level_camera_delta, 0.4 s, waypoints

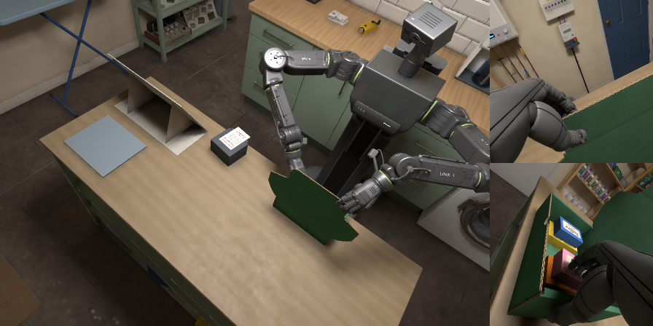R 328 1012 651, 2 98 -17, 45 -16 -88, 59, tips 13 4 105, 18 75 105, 3 75 105, -11 75 102, -23 77 91. L 393 793 454, -41 91 9, 62 21 75, 16, tips 13 -23 105, 18 -52 106, 3 -52 105, -10 -54 102, -23 -50 92. Base. Camera 1918, 9 81 58, 99 -12 0

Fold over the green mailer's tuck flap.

R499507501503500501498t500500500i499497500m501499502r500500500l500501500 L514505517488500510484t500492500i500510500m500508500r500509500l500507500 B500500500
